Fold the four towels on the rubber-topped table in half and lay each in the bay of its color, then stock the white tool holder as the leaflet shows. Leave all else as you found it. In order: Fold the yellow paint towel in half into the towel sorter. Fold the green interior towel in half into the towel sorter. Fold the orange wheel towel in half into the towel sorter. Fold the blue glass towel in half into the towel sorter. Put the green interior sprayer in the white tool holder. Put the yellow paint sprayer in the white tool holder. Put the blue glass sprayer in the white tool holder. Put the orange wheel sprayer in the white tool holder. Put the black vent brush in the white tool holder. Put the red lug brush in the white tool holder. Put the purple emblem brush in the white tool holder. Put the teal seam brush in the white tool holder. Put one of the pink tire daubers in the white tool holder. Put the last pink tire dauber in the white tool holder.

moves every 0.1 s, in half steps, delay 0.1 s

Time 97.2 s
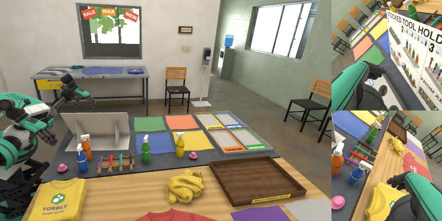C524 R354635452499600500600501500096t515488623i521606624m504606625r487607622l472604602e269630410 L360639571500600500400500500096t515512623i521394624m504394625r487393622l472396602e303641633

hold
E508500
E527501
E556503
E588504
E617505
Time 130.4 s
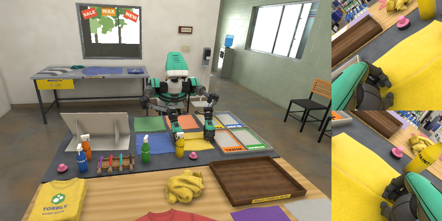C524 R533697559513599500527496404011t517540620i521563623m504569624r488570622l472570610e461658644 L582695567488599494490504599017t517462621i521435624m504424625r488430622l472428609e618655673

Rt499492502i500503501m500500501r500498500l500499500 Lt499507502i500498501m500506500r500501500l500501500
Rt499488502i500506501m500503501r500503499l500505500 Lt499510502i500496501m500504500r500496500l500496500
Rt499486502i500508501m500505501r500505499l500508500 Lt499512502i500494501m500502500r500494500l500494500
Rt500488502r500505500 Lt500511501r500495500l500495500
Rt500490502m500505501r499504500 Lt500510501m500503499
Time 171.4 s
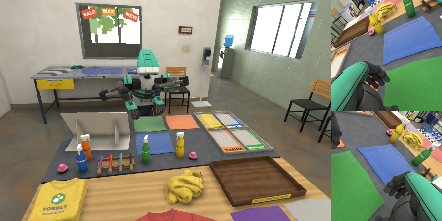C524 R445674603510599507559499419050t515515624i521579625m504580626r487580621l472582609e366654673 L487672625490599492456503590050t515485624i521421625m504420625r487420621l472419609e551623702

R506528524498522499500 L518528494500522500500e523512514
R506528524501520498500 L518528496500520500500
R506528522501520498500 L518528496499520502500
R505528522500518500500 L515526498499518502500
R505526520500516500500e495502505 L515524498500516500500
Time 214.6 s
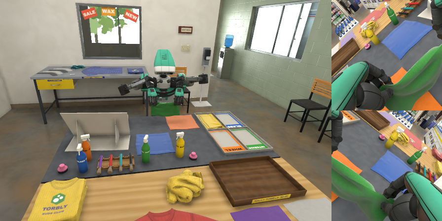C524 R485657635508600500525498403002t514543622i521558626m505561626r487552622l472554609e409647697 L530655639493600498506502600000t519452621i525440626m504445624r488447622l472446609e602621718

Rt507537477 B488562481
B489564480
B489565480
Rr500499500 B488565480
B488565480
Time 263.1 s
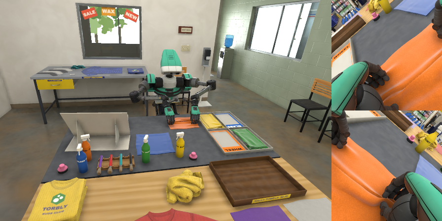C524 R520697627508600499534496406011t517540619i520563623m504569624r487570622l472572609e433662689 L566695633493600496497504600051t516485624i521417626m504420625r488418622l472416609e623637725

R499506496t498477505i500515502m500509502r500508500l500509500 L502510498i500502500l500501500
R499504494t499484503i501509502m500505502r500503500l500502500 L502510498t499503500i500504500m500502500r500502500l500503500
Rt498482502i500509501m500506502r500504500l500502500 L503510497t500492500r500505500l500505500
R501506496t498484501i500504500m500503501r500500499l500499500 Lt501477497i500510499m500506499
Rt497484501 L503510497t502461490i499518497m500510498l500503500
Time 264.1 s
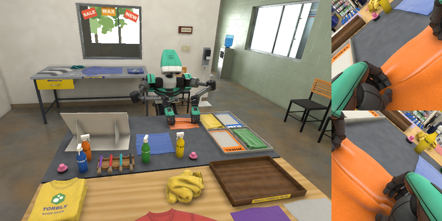C524 R521697625508600499534496406043t516518624i521576626m504576626r487576622l472578610e434662689 L566695631493600496497504600005t518454618i521435624m504434623r488430622l472430609e622637724

Rt497490500m499501500 Lt498510505r500506500l500504500
Rm499500500 L502508502t499507503r500504500l500504500
Lt499506502i500499501m500502501r500503500
Rt497489500i500501500m500501500r500501500l500501500
Lt499506501i500498500r500501499l500499500
R500506502 L502506502t499506501i500499500m500501500r500499499l500498500
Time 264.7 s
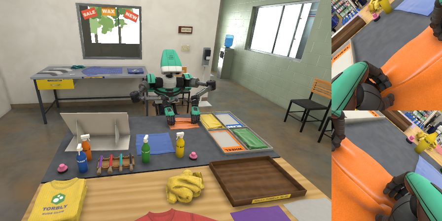C524 R521697625508600499534496406044t515517624i521576626m503576625r487576622l472578610e434662689 L566695631493600495497504600014t516463623i521435625m504434625r488438622l472437609e622637724

R500504502t497488500i500501500m500502500r500501500l500501500 L502504502t499512502i500494501m500495500r500492500l500491500
R498502502t497489500 L502502502l500493500
R498498502t497489500i500502500m501503500r500502500l500502500 L502498502t500513501i501494500m500494500r500492500l500492500
R500494502t498492500 L500494500t500512501i501495500m500493501l500497500
R500490502t498496500m500501500 L500490500t500512500i500495500m500493501r500496500l500496500
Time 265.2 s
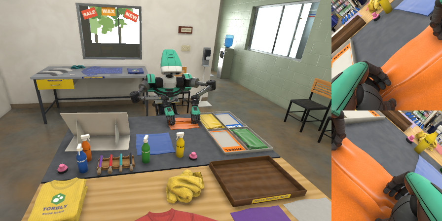C524 R520696625508600499534497406055t513508625i521578626m504579625r487578622l472580610e434662689 L566695632493600496497504600031t515475624i521429625m504429625r488429622l472427609e623637725

R500486502t502512499i500494499m500496499r500495500l501496500 L500486500t500508500i500499500m500497500r500498500l500499500
R500482500t504531495i500485497m500492498r500494500l501494500 L500482500i500496500m500497500r500495500l500494500
R500480500t502500500i500502500m500501500r500502500l500502500 L500480500t500499500i500498500m500499500r500497500l500497500e500486502
R500480500t500494501i500508501m500504501e499486496 L502480500t500500501i500496500m500497500r500496500l501495500
R500480500t500494501i500506501m500500501r500501500l500501499 L500480500t500499500i500499500m500499500r500499500l501499500
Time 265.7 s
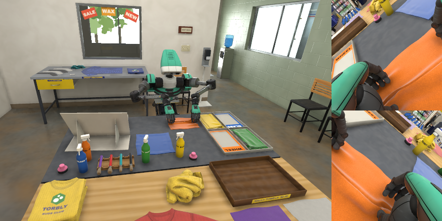C524 R520692625508600499534496406040t515520624i521573625m504576625r487577622l472579610e434661688 L566690631493600496497504600045t515484624i521424625m504424625r487423622l472422609e622635725

R500482500t500498500i500504500m500502500r500502500l500502499 L500482500t500502500i500497500m500498500r500497500l500497500
R500488502i500502500 L500488502m500498500
R499496504 L499494504498500500500
R498498508497500497500 L498498508496500501500
R496500516493500496500 L499500514494500501500
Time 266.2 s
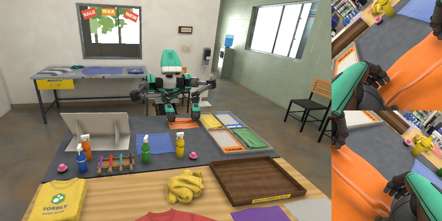C524 R520689625508600499534496406050t515514624i521579625m504580625r487580622l472582609e434658688 L566687632493600495497505600050t515486624i521421625m504421625r487420622l472418609e623634725

R495500523491500496500 L498500520490500500500
R493500529487500495500 L496500528486500499500
R492500533485500494500 L495502532484500498500
R492502535485500494500 L494502534484500498500
R492502535485500493500 L497502532484500498500
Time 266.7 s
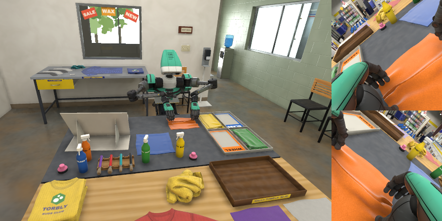C524 R519689632512598487533484407050t515514624i521579625m504580625r487580622l472582609e427660692 L566687638494598483497517599050t515486624i521421625m504420625r487420622l472418609e628635731

R492504533485498493500 L497502530484500498500e517502526
R493502529487498495500 L496502528486500499500e515504524
R495502523488500497500 L495500523489500502500e512508519
R496504516493500496500 L498502516494500501500
R498504508 L500502508496500499500
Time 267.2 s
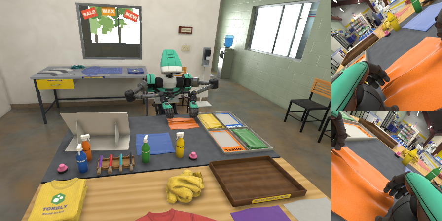C524 R518689639517595474533470410050t515514624i521579625m504580625r487580622l472582609e420663697 L565687645494595471497529596050t515486624i521421625m504420625r487420622l472418609e633637737

R500506502 L500506502
R500510502 L500510500
R500514502 L500514500
R500512500 L500514502
R500510500 L500510502
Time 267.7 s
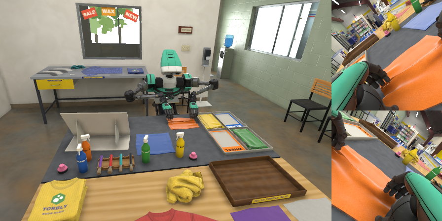C524 R518692640517595474533470410050t515514624i521579625m504580625r487580622l472582609e419664698 L565690645494595470497530595050t515486624i521421625m504420625r487420622l472418609e633639738

L500506500
L500502500
R500500500
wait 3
R500502500 L500502500
R500504500 L500506500
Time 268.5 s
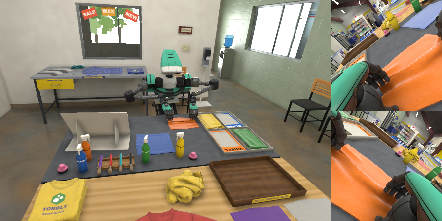C524 R518693640517595474533470410050t515514624i521579625m504580625r487580622l472582609e419665698 L565691645494595470497530595050t515486624i521421625m504420625r487420622l472418609e633639738

R500506500 L500508500
R500506502 L500506500
R500506502 L500506502
R500506500 L500506502
L500506500
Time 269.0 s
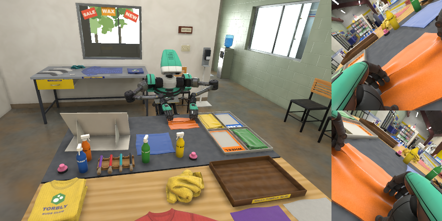C524 R518694640517595474533470410049t515515624i521579625m504580625r487580622l472582609e419665698 L565693645494595470497530595050t515485624i521421625m504420625r487420622l472418609e633640738

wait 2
R500508500t501498500
R500510500
L500504500t500502500
R500508500
R500508502t501497501 L499504504t501503500
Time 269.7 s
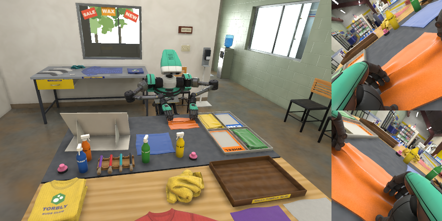C524 R518695640517595474533470410048t515516624i521579625m504580625r487580622l472582609e419665698 L565693646494595470497530595049t515484624i521421625m504420625r487420622l472418609e633640738

R499508504t501496501 L499504506
R498508508 L498504510
R498508510t502494501 L497502512t501505501
R497508514t502492501e495496503 L494502515t501506501
R496506516t502490501 L496502518t501507501
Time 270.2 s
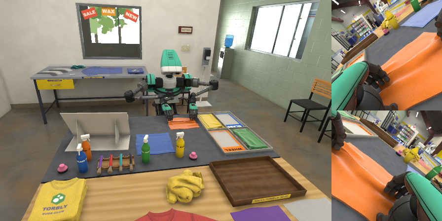C524 R517695642517595474533470410044t514521624i521579625m504580625r487580622l472582609e418666699 L565693647494595470497530595047t515482624i521421625m504420625r487420622l472418609e634640738

R498506518t502487501 L496502518t501508501
R498506520500500500500t501485500 L496502520t500509501
R496506520t501484500 L496502520t500510500
R496506520t501483500 L495502521t500510500
R496506520t501483500 L495504521t500510500e503496507
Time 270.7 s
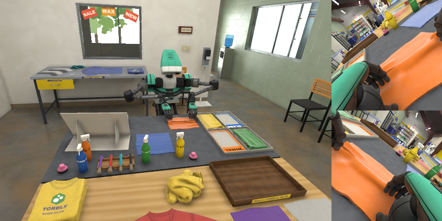C524 R517695646517595473532469411045t515520624i521579625m504580625r487580622l472582609e417665700 L564693652494595469497531595048t515483624i521421625m504420625r487420622l472418609e635641740

R496506520t501482500 L495504521t500510500
R495506521 L495504521
R495506521t500482500 L495504523
R498508520t500482500 L493502521t500511500
R498508520t500481500 L493502521
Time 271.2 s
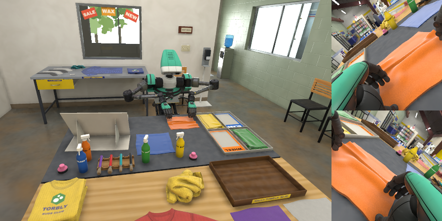C524 R516695650518595473532469411048t516517624i521579625m504580625r487580622l472582609e415665701 L563693657494595469497531595049t515484624i521421625m504420625r487420622l472418609e636640743

R496508520 L496504520t501510500
R496508520 L496504518
R496508518 L496504518
R496510516 L496504516
R497510514 L497504514
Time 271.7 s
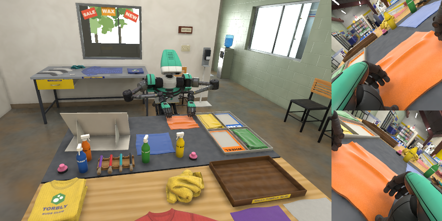C524 R515695653517595473532469411049t515516624i521579625m504580625r487580622l472582609e414665702 L562693661494595469497531595050t515486624i521421625m504420625r487420622l472418609e637641744

R497510514 L495504511
Rt500482500 L496504509
R498508510 L498504508
hold
hold
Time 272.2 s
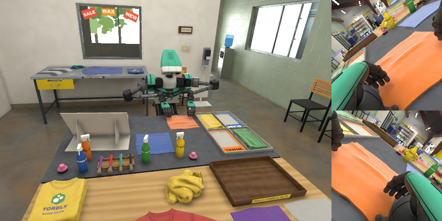C524 R515695655517595474532469411048t515516624i521579625m504580625r487580622l472582609e414665703 L562693662494595469497530595050t515486624i521421625m504420625r487420622l472418609e637641745

hold
R499504506t500495500i500498500m500499500r500495500l500495500 L499498504t500510500
R499498506i500501500m500501500r500501500l500501500 L497492503t500511500r500499500l500499500
R499490504m500501500l500502500 L497484503
R500480502t500493500i500502500 L500478502t500504500i500499500m500499500
R500478502 L502478500t500496500
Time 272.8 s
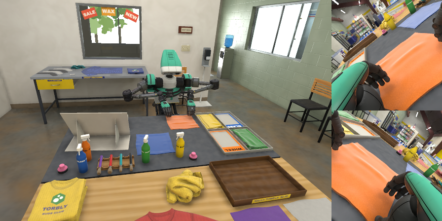C524 R515693655517595474533470410052t515513624i521579625m504580625r487580622l472582609e414665703 L562691663494595470497530595060t515495624i521421625m504420625r487420622l472417609e637641745

R500484500t500501500 L500484498t500492500
R503490495502500500500 L501490494502500500500
R503494486503500503500 L501494488504500501500t500496500e495484493
R505496479507500504500 L503498478508500502500e493484486
R507496471511500505500t500501500e519488482 L505498470512500501500
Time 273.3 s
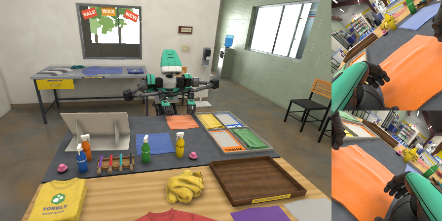C524 R515690654516596476533472410053t515512624i521580625m504581625r487581622l472583609e415663701 L562687661494596472497528596053t515488624i521420625m504420625r487419622l472417609e637638745

R508498463515500506500 L506500463516500502500
R510496457515502506500 L508496457516500502500
R510498457517502508500 L508498455518500500500
R510498457517500508500 L508498455516500500500
R509498459515500506500 L506498456514500501500
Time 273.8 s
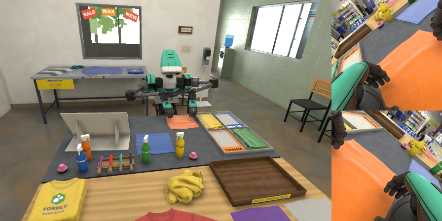C524 R517689644511599490533487407052t515513624i521580625m504581625r487581622l472583609e422661695 L563687651494599487497513599053t515487624i521420625m504420625r487419622l472417609e632635738

R509498461511500505500 L505498462512500503500
R507498469507500504500 L505498468510500502500
R505500477505500503500 L506500475506500499500
R504502482 L504502482e491496488
R503504486 L503504486500500500500e494496492
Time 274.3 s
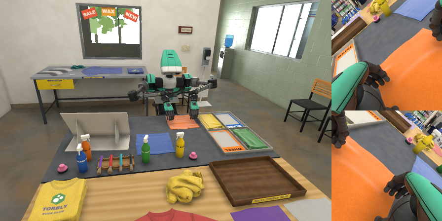C524 R519690635507600500534497406052t515513624i521580625m504581625r487581622l472583609e429660691 L564687642493600497497503600053t515487624i521420625m504420625r487419622l472417609e627634730

R503510488 L505508489
R503512488 L502514490
R502516492 L502516492
R502514492 L502514492
R501510494 L501512494
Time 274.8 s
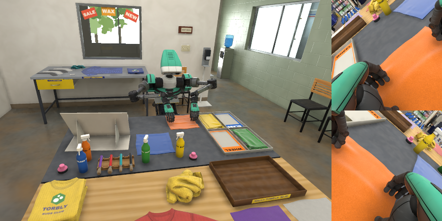C524 R519693632507600499534497406052t515513624i521580625m504581625r487581622l472583609e431661690 L565690639493600497497503600053t515487624i521420625m504420625r487419622l472417609e626635729

R500508498 L500508498
R500504500
L500500500
hold
hold
R500504500 L500502500
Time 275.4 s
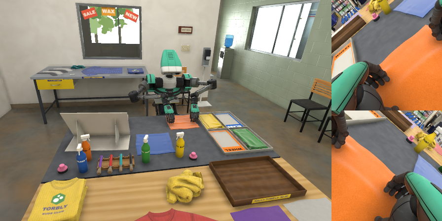C524 R519694631507600499534497406052t515513624i521580625m504581625r487581622l472583609e431662690 L565692638493600497497503600053t515487624i521420625m504420625r487419622l472417609e625635728

R500506500 L500506500
R500508500e498496502 L500508500
R500508502 L500508502
R500506502 L500508502
R500508502 L500510502
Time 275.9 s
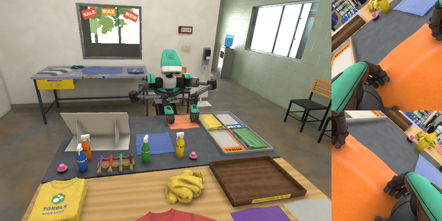C524 R519696631507600499534497406052t515513624i521580625m504581625r487581622l472583609e431661690 L565694638493600497497503600053t515487624i521420625m504420625r487419622l472417609e625636728

R500506500 L500508500
R500508500 L500508500
R500510500 L500510500
R500512500 L500512500t499499500
hold
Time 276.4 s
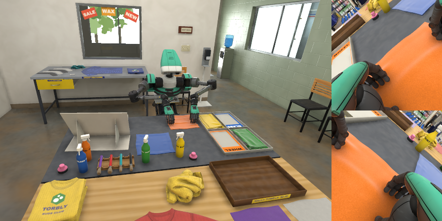C524 R519697631507600499534497406052t515514624i521580625m504581625r487581622l472583609e431662690 L565695638493600496497504600053t515487624i521420625m504419625r487419622l472417609e625637728

R500512498t499500501
Rm500499500
Lm500501500
Rt500501500i500499500m500498500r500499500l500499500 Lt500498500i500502500m500502500r500501500l500501500
Rt500507499i500496500r500495500l500494500 Lt500491500i500505500r500505500l500506500
Rt501515498i500492500m500496500 Lt501482498i499509499m500505499
Rt501520497i500491499m500495499r500495500 L502512498t502476496i499511499m500507499r500505500
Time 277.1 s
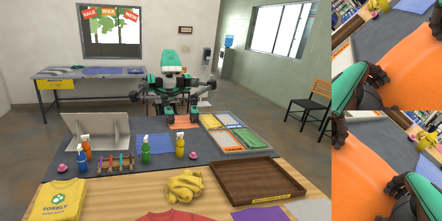C524 R519697632507600500534497406049t515515624i521578625m504580625r487578622l472579609e431662690 L565695638493600497497503600050t515486624i521423625m504419625r487422622l472421609e625637728

Ri500493499m500495499r500496500l500497500 L503512497t502476496i500509499m500508499r500504500l500503500
Rt501514498r500496500l500496500 Lt501484497m500507499r500505500l500505500
Rt501509499i500499500m500497500r500496500l500496500 Lt500497500m500506500r500506500l500506500
Rt500507499i500501500r500497500 Lt499503501i500501500m500505500r500506500l500506500
Rt500505500l501498500 Lt499505502r500505500
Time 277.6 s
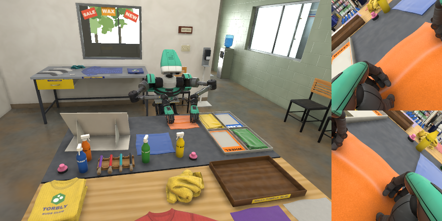C524 R519697632507600500534497406037t515520624i521570625m504575624r487571622l472573609e431662690 L565695638493600496497504600021t516465622i521433624m504426624r487430622l472429609e625637728

Rt500504500r500498500 Lt499506502i500499501m500505500r500504500l501503500
Ri500501501m500500501r500499500 Lt499506502m500504501r500502500l500501500
Rt500502500i500503501m500501501r500503500l500503500 Lt499510502i500496501m500501501r500497500l500496500
Rt500499500i500504500m500502500r500506500l500506500 Lt499513502i500493501m500499500r500491500l500491500
Ri500504500m500502500r500506500l500506500 Lt499513501i500492500m500498499r500491500l500491500
Rr500504500 Lt499514501i500494500m500498500r500494500
